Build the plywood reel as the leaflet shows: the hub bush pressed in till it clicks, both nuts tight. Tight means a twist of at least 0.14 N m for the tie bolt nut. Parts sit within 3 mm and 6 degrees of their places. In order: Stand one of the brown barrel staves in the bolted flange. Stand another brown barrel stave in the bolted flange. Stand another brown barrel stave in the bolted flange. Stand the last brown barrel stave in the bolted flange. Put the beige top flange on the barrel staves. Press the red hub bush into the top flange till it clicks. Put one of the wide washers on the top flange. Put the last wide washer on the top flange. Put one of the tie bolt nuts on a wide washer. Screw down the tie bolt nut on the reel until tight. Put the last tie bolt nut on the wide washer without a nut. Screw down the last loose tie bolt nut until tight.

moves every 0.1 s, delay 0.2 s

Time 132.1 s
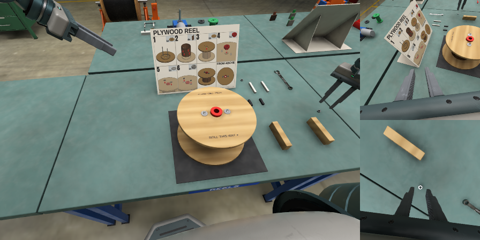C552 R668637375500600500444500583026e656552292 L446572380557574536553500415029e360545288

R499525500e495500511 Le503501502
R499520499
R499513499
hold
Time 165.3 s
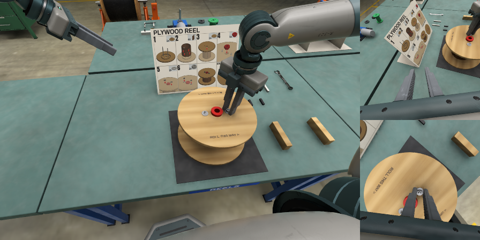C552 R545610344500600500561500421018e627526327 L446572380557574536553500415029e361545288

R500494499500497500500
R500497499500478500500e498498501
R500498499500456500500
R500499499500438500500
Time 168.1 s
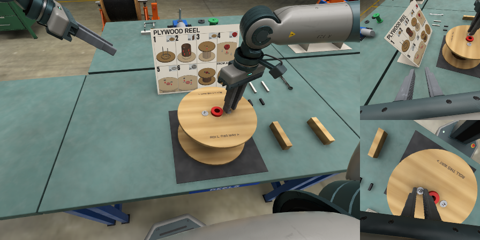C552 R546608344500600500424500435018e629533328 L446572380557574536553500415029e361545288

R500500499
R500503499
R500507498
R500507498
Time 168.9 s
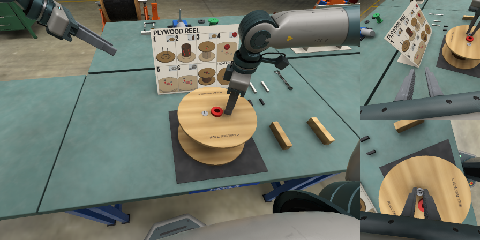C552 R546610344500600500462500408018e629535329 L446572380557574536553500415029e361545288

hold
hold
hold
hold
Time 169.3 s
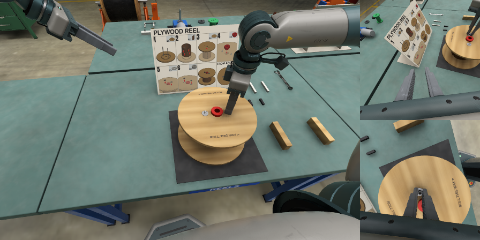C552 R546610344500600499462499408012e629535329 L446572380557574536553500415029e361545288

R500499500501523500500
R500499500501545500500e498498501
R500499500501565499500
R500499500500573499500
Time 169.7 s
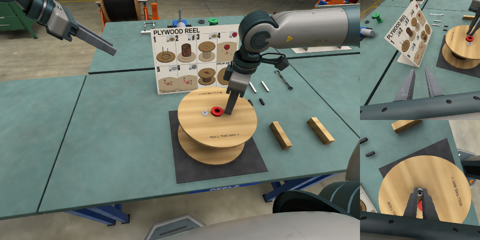C552 R546610344500600499447499415012e629535329 L446572380557574536553500415029e361545288

R500499500500576499500e496495502
R500499500501577500500
R500499500501577500500
R500499500501577499500e498495501
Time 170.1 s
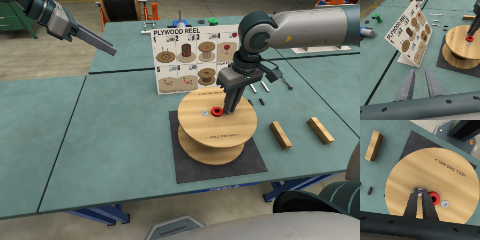C552 R545610344500600499403500477012e628534329 L446572380557574536553500415029e361545288

R501499500501577500500
R501499500501577499500
R501499500501578499500e498495501
R501499500500578499500
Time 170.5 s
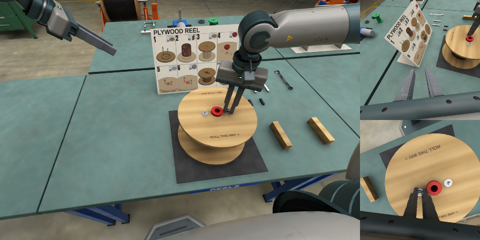C552 R545610344500600499416500554012e628533329 L446572380557574536553500415029e361545288

R501499500500578500500e498493500
R501499500500577500500
R502499500501577499500
R502499500501577499500e498496501
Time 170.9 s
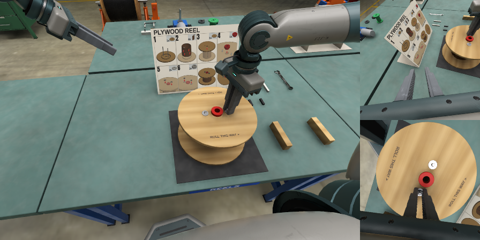C552 R545610344500600499483501598012e628531328 L446572380557574536553500415029e361545288

R502499499500577499500
R502499499500578499500e498495501
R502500499500578499500
R502500499500578499500e497494501
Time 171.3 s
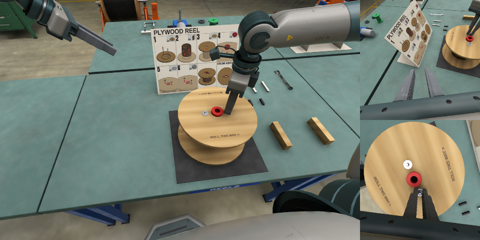C552 R545610344500600500559500581012e628531328 L446572380557574536553500415029e361545288

R501500499500578500500
R501500498500578500500
R501500498500577500500e496495501
R501500498500577499500
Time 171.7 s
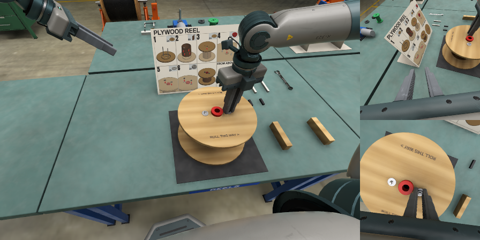C552 R545610344500600500599500512012e628529328 L446572380557574536553500415029e361545288

R501500498500578499500
R501500498500575500500e496495501
R500500498500556500500
hold
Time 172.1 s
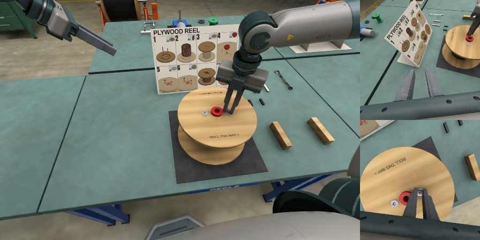C552 R545610344500600500577500436014e628528328 L446572380557574536553500415029e361545288

R500500499
hold
hold
hold
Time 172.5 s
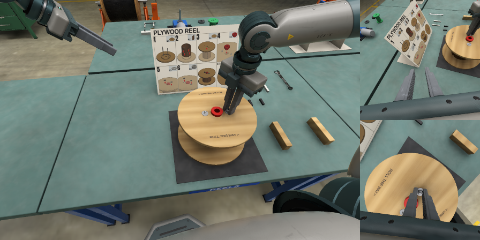C552 R545610344500600500556500417014e627527328 L446572380557574536553500415029e361545288

R500500499500500500514
R500500499500500500504
hold
hold
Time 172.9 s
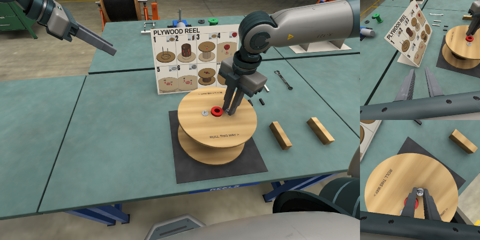C552 R546611344500600500556500417023e627527328 L446572380557574536553500415029e361545288

R500497499
R500487499
R500475499
R499465499
R499462499
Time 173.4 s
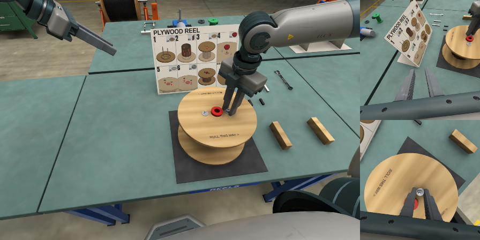C552 R546609344500600500556500417018e628526327 L446572380557574536553500415029e361545288

R499471499
R500482499
hold
R500497499
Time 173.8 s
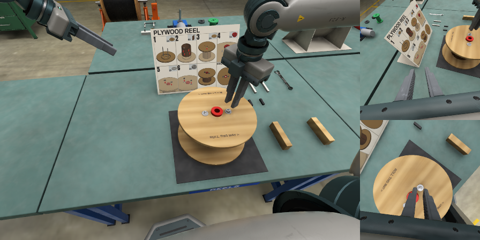C552 R545599344500600500556500417018e628522326 L446572380557574536553500415029e361545288

hold
hold
B499496500
B497484500
B494467500
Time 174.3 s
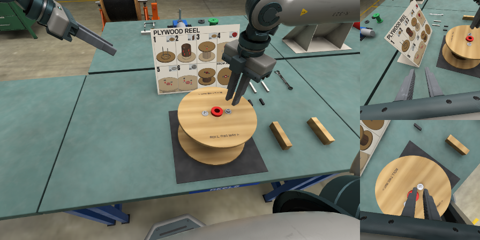C552 R545598344500600500556500417018e628522325 L446572380557574536553500415029e361545288

B492454500
B491449500
B491453499
B493465500
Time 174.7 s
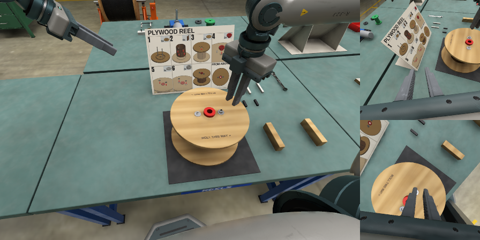C552 R546598344500600500556500417018e633522325 L447572380557574536553500415029e365545289

R494498498500500499500 B497482500
hold
hold
hold
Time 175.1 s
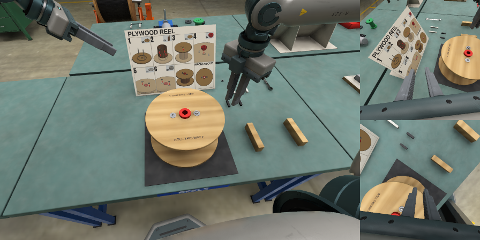C552 R544598344499600500556500417018e624522326 L445572380556574536553501415029e358546288

hold
hold
hold
hold
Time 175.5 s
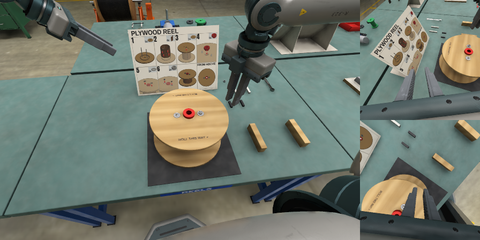C552 R546598344500600500556500417018e629522325 L446572380557574536553500415029e361545288

hold
hold
hold
hold
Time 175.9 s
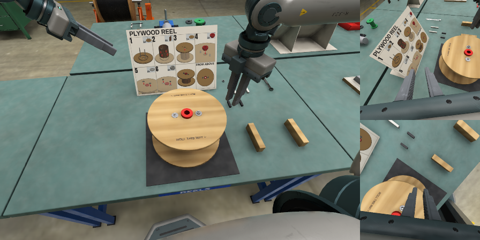C552 R546598344500600500556500417018e628522326 L446572380557574536553500415029e361545288

R503504510500504500500
R505510524500509500500
R508517542500516500500
R511523555500521500505
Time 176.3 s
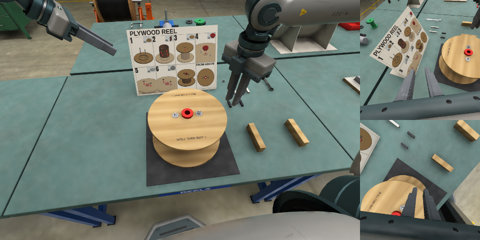C552 R546598346500600500555500416018e628523326 L446572380557574536553500415029e361545288

R513527564501524500500e490514513
R515528567501525500500e486512515
R515529569501526500500
R515529570501526500511
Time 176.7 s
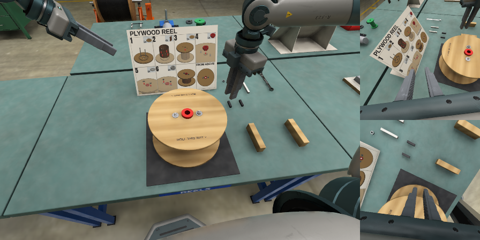C552 R549606362500600499536499407018e626527329 L446572380557574536553500415029e361545288

R515529570501526500500
R514529570502526499500
R515529570502527499500
R514529570502526499505e464516526
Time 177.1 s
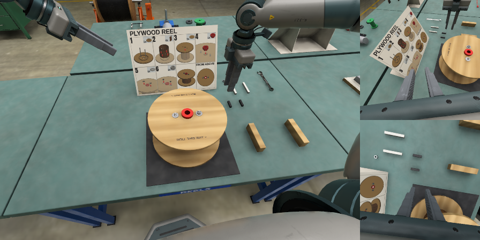C552 R554615384500600498509498400029e620532335 L446572380557574536553500415029e361545288

R514529570502523500500
R514528570502518500500
R514528570502512500500
R514527568
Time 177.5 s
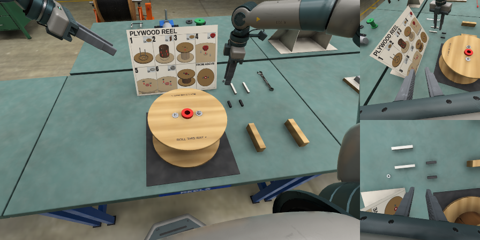C552 R558624405500600498482498402034e609537342 L446572380557574536553500415029e361545288

R512524560
R509520549
R506513531
hold
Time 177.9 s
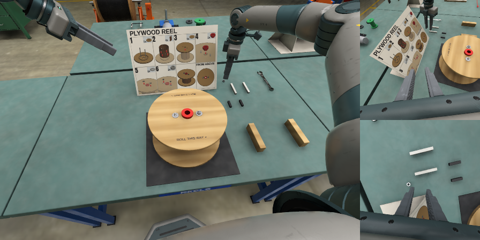C552 R563632425499600498474498403034e594546350 L446572380557574536553500415029e361545288

hold
hold
hold
hold
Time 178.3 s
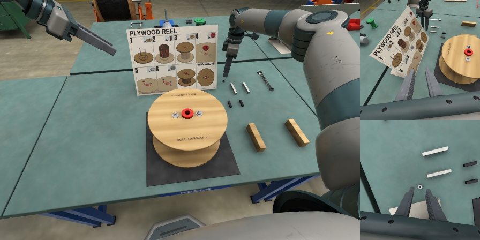C552 R564635431500600499475499403034e589549352 L446572380557574536553500415029e361545288

R500508499500499500500
R500517499501498500492
R500525498501497500500
R501526498501497499500
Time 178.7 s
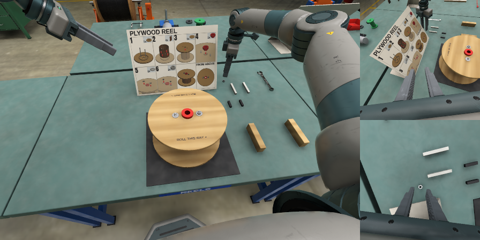C552 R564636432500600500475500403034e589550352 L446572380557574536553500415029e361545288

R501525498
R500520498
R500513498
hold
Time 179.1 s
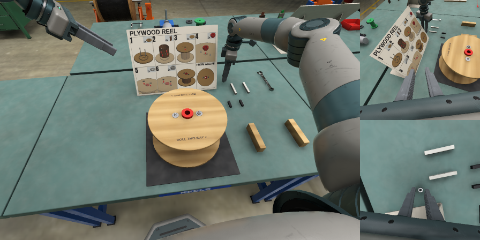C552 R564644432500600500478500403026e588555352 L446572380557574536553500415029e361545288

hold
hold
R500499498500500500474
hold
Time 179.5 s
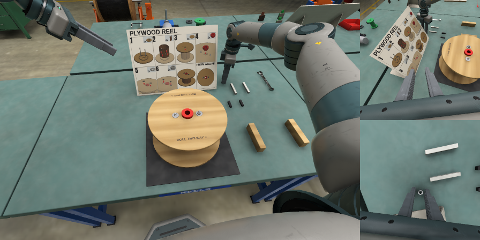C552 R564647432501600500478501402026e588556352 L446572380557574536553500415029e361545288

hold
hold
R500497498
R500491498
R500484498
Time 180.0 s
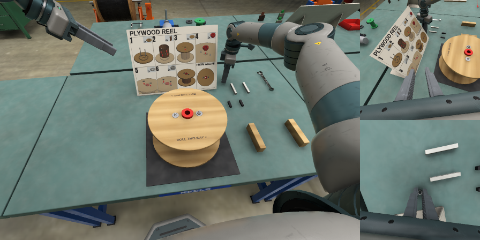C552 R564647432500600500478500402012e588556352 L446572380557574536553500415029e361545288

R500478499
R500477498
R500482498
hold
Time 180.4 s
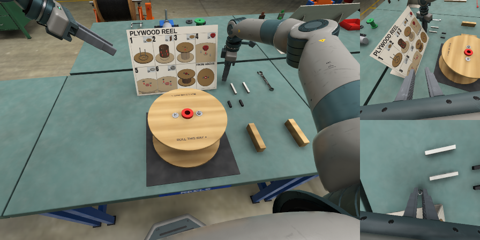C552 R564642432501600501478501402012e589553352 L446572380557574536553500415029e361545288

hold
hold
hold
hold
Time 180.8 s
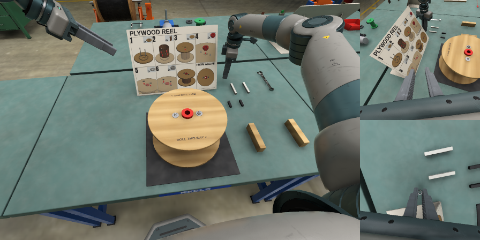C552 R564640432501600500478500402012e589552352 L446572380557574536553500415029e361545288

hold
hold
R500498497
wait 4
R500492488500494501500
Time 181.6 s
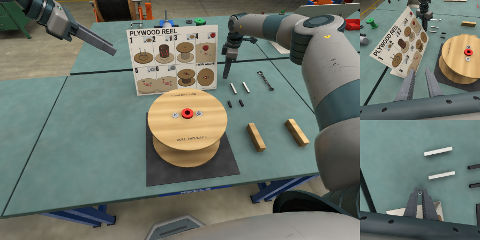C552 R564640431501600500478500402012e590552352 L446572380557574536553500415029e361545288

R501484476500489501500
R501474462500482501500
R500468452500478501500
R496465445500475501500e544471479
R492464443499473500500
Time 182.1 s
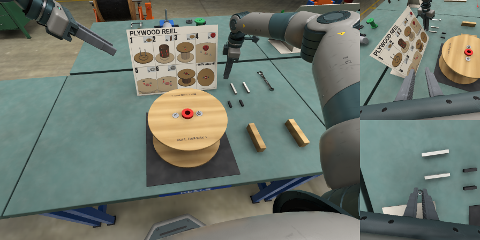C552 R564635425500600501490501401012e601545347 L446572380557574536553500415029e361545287

R488464443499473500500
R485465443499473500500
R483466443499473500500
R480466443499472500500
